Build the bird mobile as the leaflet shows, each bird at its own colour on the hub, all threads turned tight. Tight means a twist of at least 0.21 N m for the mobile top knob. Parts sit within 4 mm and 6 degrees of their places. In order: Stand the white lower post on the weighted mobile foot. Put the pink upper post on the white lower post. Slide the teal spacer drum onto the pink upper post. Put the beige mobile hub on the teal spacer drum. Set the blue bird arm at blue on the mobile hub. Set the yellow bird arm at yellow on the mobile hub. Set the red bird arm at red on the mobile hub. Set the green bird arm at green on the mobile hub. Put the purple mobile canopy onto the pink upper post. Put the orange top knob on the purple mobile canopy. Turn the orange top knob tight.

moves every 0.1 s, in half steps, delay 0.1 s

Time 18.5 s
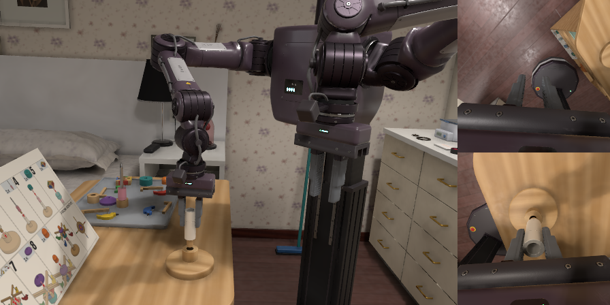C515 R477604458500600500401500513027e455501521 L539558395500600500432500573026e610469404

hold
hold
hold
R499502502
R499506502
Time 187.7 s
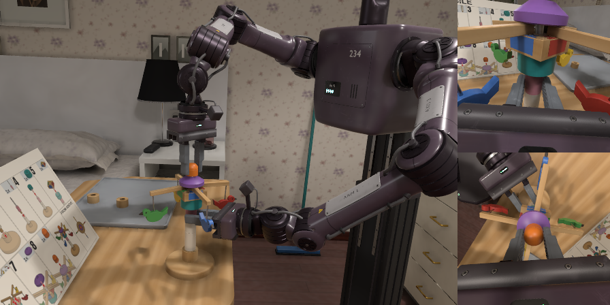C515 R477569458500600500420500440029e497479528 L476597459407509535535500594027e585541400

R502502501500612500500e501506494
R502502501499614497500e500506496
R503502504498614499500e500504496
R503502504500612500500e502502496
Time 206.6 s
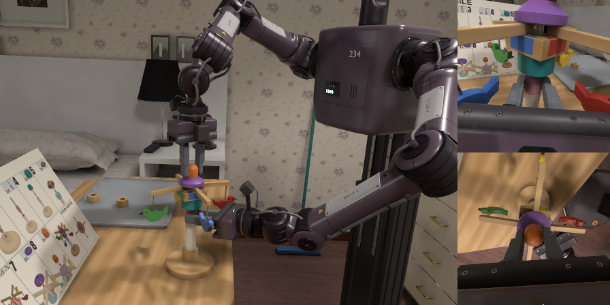C515 R477570458500600500584500555029e500472526 L476597459407509535536500593027e586541400

R503500504498618499500
R503498504501616498500
R502498501501616498500e496518494
R504498502501616498500e501506494
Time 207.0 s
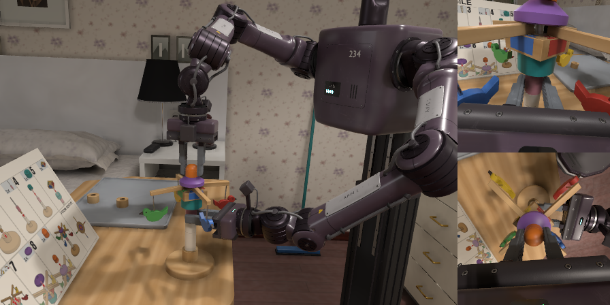C515 R477570458500600500595500469029e497479528 L476597459407509535536500593027e586541400

R504498502500616500500e501506494
R504498502500618500500e502504492
R503498504499618497500e503498495
R504498502498618499500e500504496
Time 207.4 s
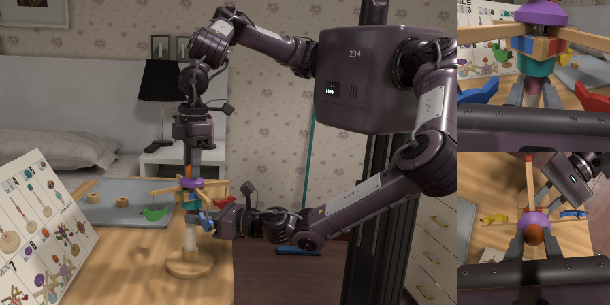C515 R477570458500600500536500407029e497480528 L476597459407509535536500593027e586541400

R504498502500618500500e501506494
R504500502498616499500e500504496
R502498501498616499500e500506496
R502498501498618499500e501504494
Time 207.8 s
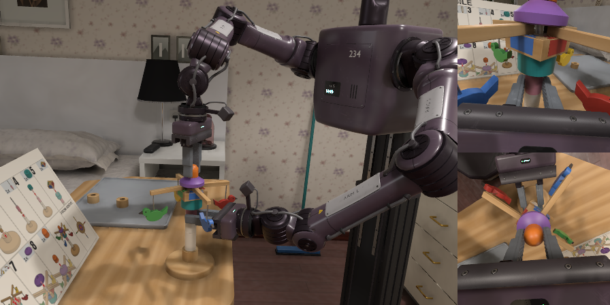C515 R477570458500600500450500413029e497480528 L476597459407509535536500593027e586541400

R502498501498616499500e501502494
R504500502498616499500e500504496
R503498504500618500500e500506496
R503498504501618498500e503502495
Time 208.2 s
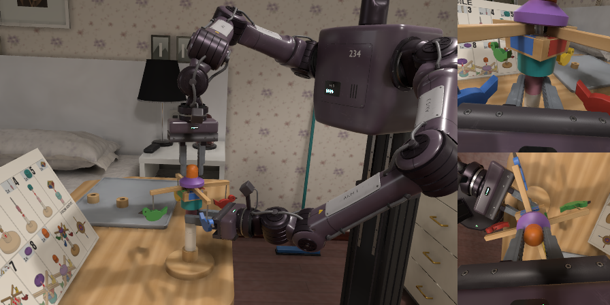C515 R477570458500600500401500484029e497480528 L476597459407509535535500593027e586541400

R501500503499618497500e501504494
R504500502498616499500e500504496
R504500502500608500510
R504498502498568499509
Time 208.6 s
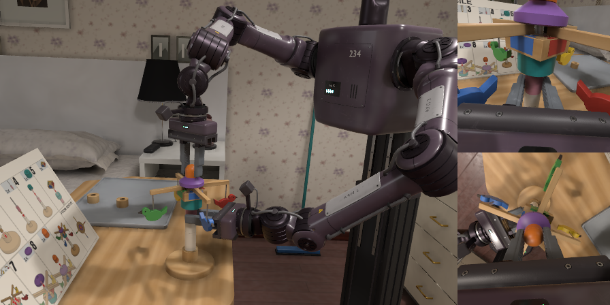C515 R477570458500600500425500566029e497480528 L476597459407509535536500593027e586541400

R501498503499524497500
hold
R503500504
hold
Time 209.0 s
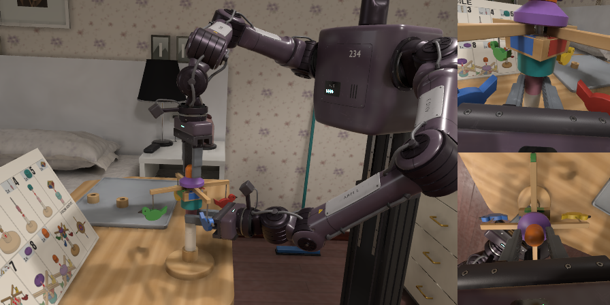C515 R477570458500600500449500586038e496482528 L476597459407509535535500593027e586541400

R503498504499492502500
R501498503499452502500
R501498503500410500500e512478490
R502498501500390500500
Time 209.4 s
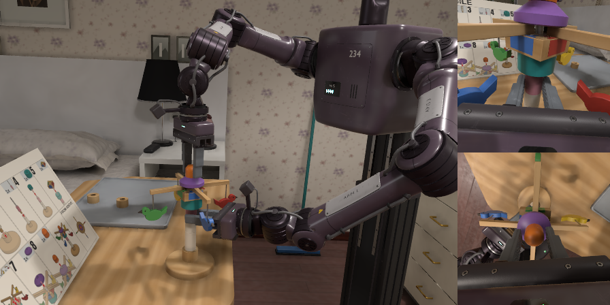C515 R478570458500600500436500577038e496481529 L476597459407509535535500593027e586541400

R503498504500386500500
R503500504500386500500e515474488
R501498503499388502500
R501498503499388502500
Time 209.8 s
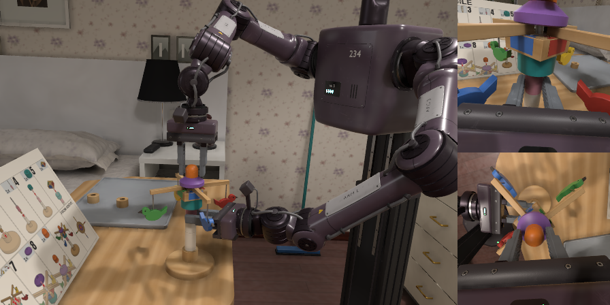C515 R478570458501600500400501502038e499474527 L476597459407509535535500593027e586541400

R503498504500388500500e509492491
R501498503500386500500e503502495
R501498503498386499500e499506497
R501498503497388501500e499504497
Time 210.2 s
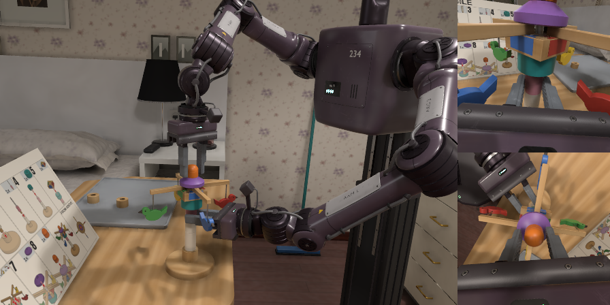C515 R478570458500600500433500426038e501471526 L476597459407509535535500594027e585541400

R501498503499388502500e500506496
R503498504499386502500e499508493
R504500502500386500500e501504494
R501500503500386500500e502502492
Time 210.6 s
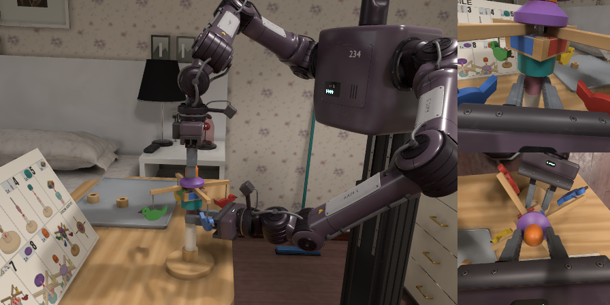C515 R478570458500600500513499401038e501471526 L476597459407509535535500594027e586541400

R501498503499386502500e500504496
R503498504499388502500e500504496
R503498504500388500500e501504494
R501498503500386500500e501504494
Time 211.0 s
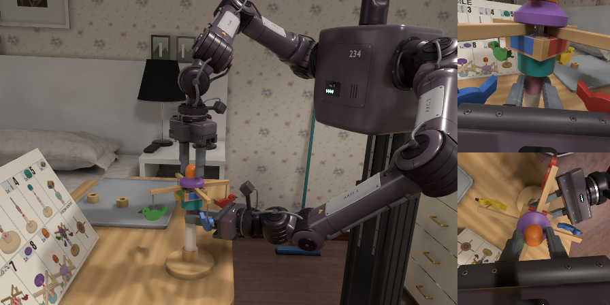C515 R478570458500600500584500445038e501471526 L476597459407509535535500593027e586541400

R501500503500394500486e500506496
R501500503500434500500
R504498502498476499500
hold
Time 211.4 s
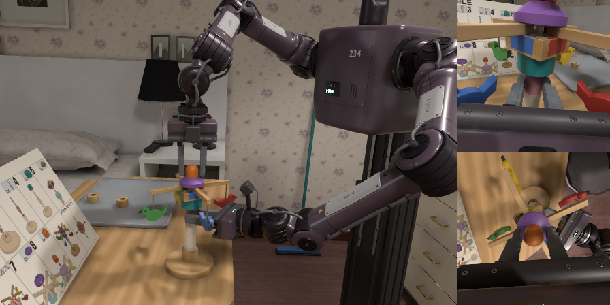C515 R477570458500600500599500513038e501471526 L476597459407509535535500594027e585541400

R501498503
hold
hold
hold
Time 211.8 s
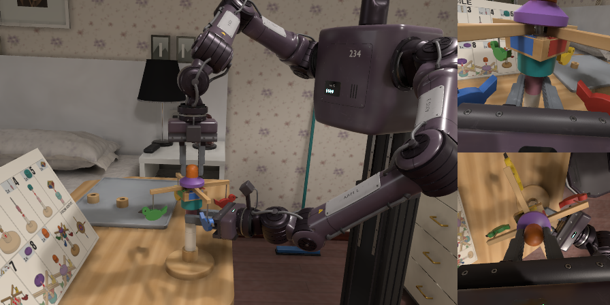C515 R478570458501600499599499515029e501471526 L476597459407509535536500593027e585541400

R503498504500546500493
R503498504500592500500
R501500503500606500504
R501498503501606498500
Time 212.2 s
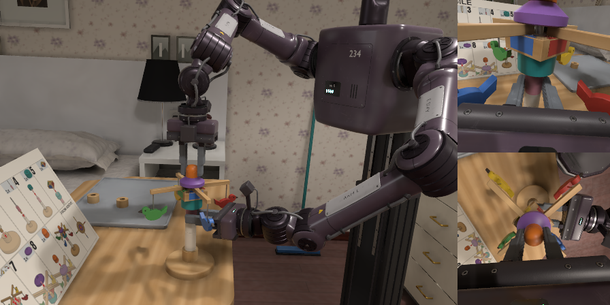C515 R478570458500600499598500481029e499474527 L476597459407509536536500593027e586541400

R503498504501606498500
R503498504500606500500
R503498504500606500500e498512495
R503498504501606498500e502506492
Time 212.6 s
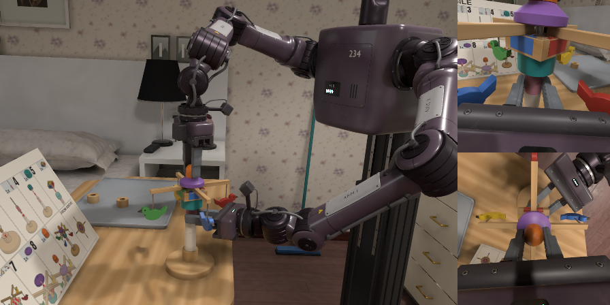C515 R477570458500600499545499411029e496480529 L476597459407509535536500593027e586541400

R504498502501606498500e502506492
R504498502501606498500e504500493
R504498502500608500500e504500493
R504498502500608500500e503500495
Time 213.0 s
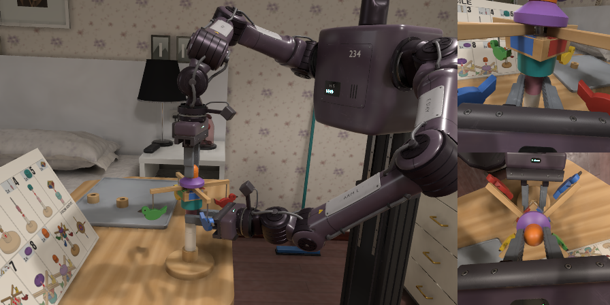C515 R477570458500600500467500406029e496480528 L476597459407509536536500593027e586541400

R503498504501606498500e502504492
R501498503499602497500e501504494
R501498503500578500500
R503498504500552500500e501504494
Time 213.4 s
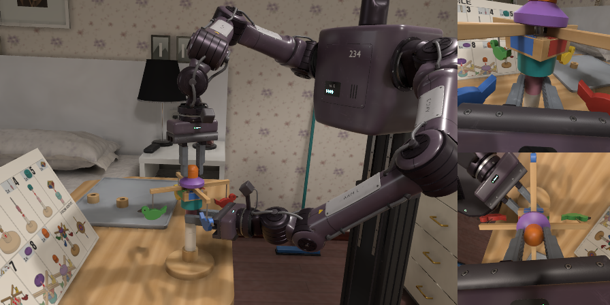C515 R477570458500600499411500455029e497480528 L476597459407509536536499593027e586541400

R501498503500476500500e503500495 L502498501500500500500
R501498503
hold
hold
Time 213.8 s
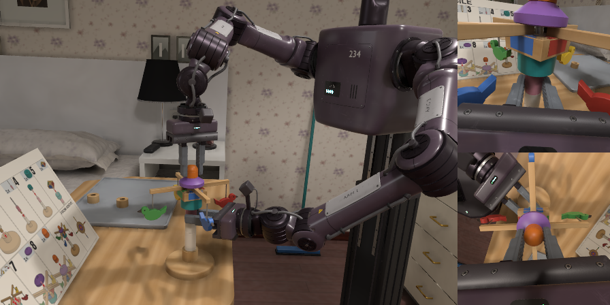C515 R477570458500600500413500451029e497480528 L476597459407509535536500593027e586541400

hold
R503498504500522500500
R503498504500546500500e501502498
R501498503498558499500
R501498503500560500500e500508496
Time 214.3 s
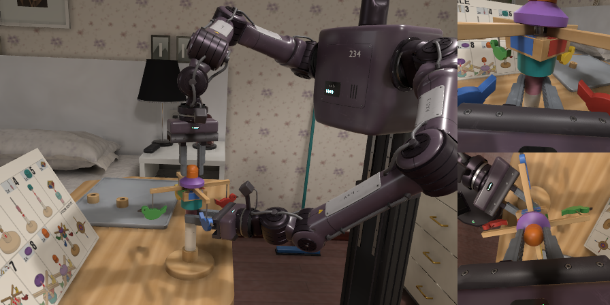C515 R477570458500600500405500470029e496480528 L476597459408509537537499593027e586541400

R503498504500560500500e502502492
R503498504500558500500e504496493
R504498502500558500490
R504498502500558500500e501506494
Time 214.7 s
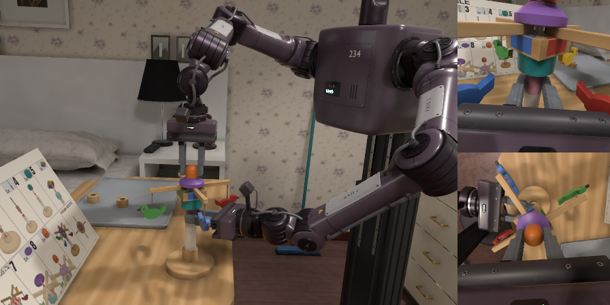C515 R477570458500600499401500513029e496480529 L476597459408509537537500593027e585541400

R501498503498558499500e501502494
R501498503499556497500
R503498504500536500504
R503498504500514500500
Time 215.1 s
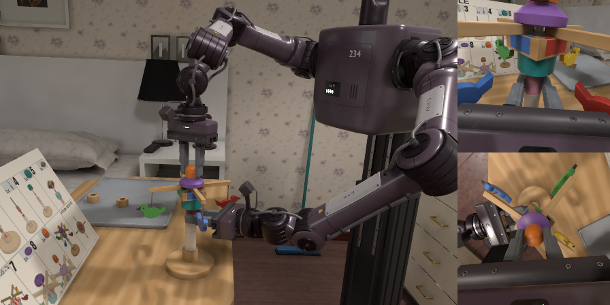C515 R477570458500600499414501550029e496480529 L476597459408509538538499593027e585541400

hold
hold
hold
hold
R503498504500502500514
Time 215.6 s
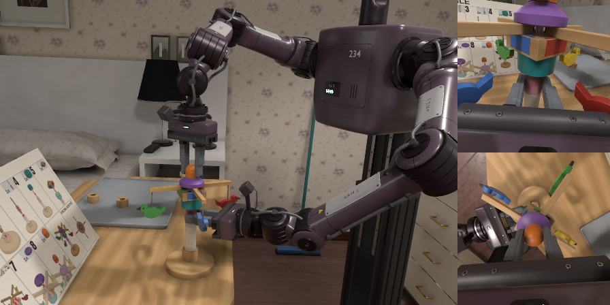C515 R477570458500600499415501552029e496481529 L476597459408509537537500593027e585541400

hold
hold
R502500501
hold
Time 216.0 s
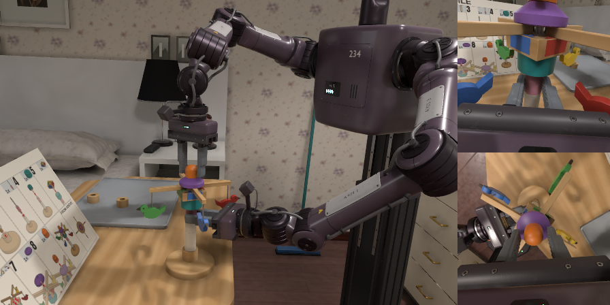C515 R477570459500600499415501553043e496481529 L476597459407509536536499593027e586541400

hold
hold
L501498503500500500514
hold
hold
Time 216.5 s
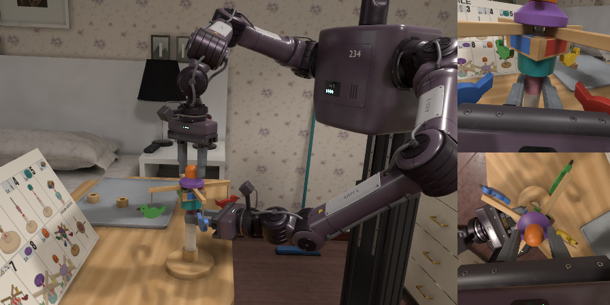C515 R477570458500600499415501553043e496481529 L476597459407509536536499593027e585541400

hold
hold
hold
R501482503e508484493 L519498494
R503456504e516460495 L548494484
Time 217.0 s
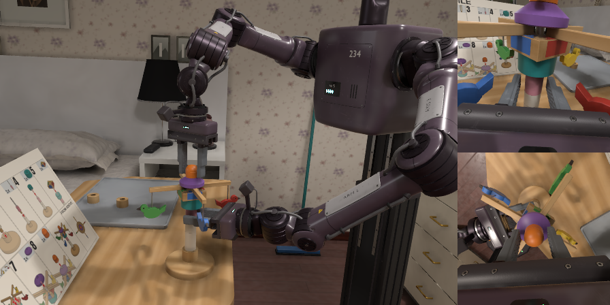C515 R477570458500600499415501553043e496481529 L476597459407509536536499593041e585541400

R504434502e519454498 L577490472
R505424503e522452496 L594488464
R504428502e525454495 L597490464
R501440503 L594490464
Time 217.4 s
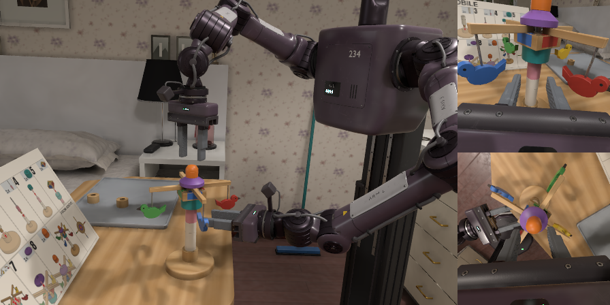C515 R478558458500600499415501553043e500471529 L491595453407509536536499593041e596537393

R500460504 L581492469
L564494476
L540494487
R500500504 L517496497
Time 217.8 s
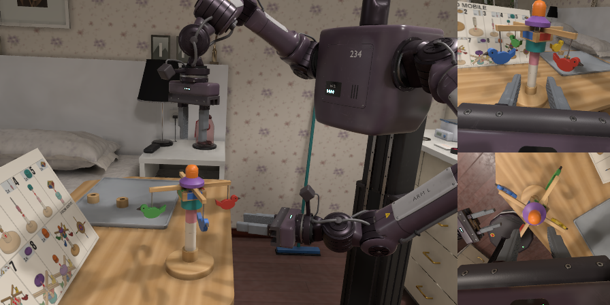C515 R478549458500600499415501553043e502465529 L509594446407509536536499593041e610531388

L504498502
hold
hold
hold
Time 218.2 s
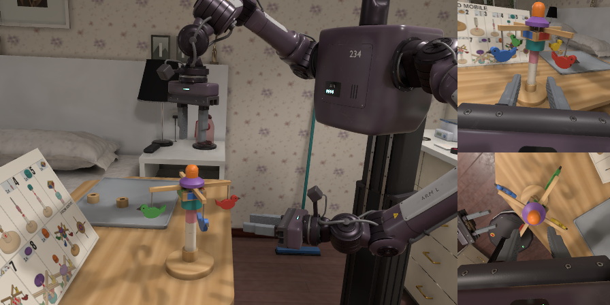C515 R477549458500600499415501553043e502466529 L511594445407509536536499593041e612531387

hold
hold
hold
hold
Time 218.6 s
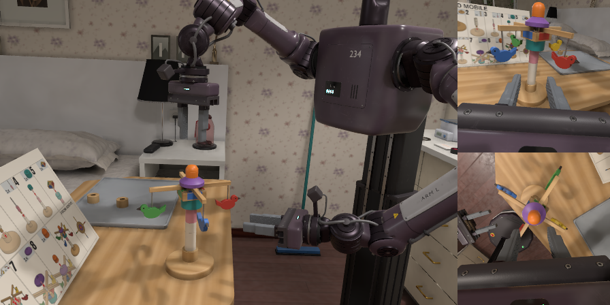C515 R478549458500600499415501553043e502465529 L511594445407509536536499593041e612531387

hold
hold
hold
hold
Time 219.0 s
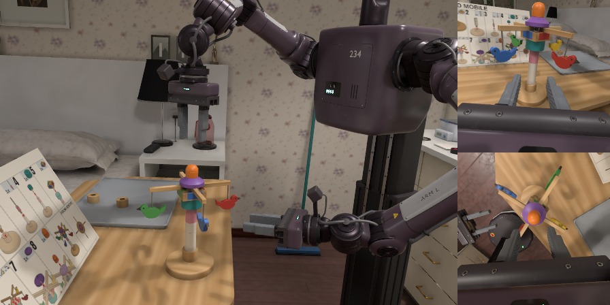C515 R478549458500600499415501553043e502465529 L511594445407509536536499593041e612531387

done
